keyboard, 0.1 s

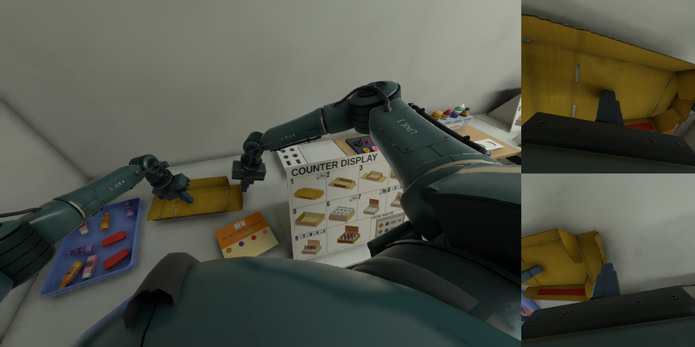R -64 522 410, -23 97 -3, 96 23 13, 0. L -275 557 383, 33 94 7, 93 -33 12, 0. Base. Head -24 47. Camera 571, 0 73 68, 100 0 0

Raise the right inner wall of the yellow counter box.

R> d1
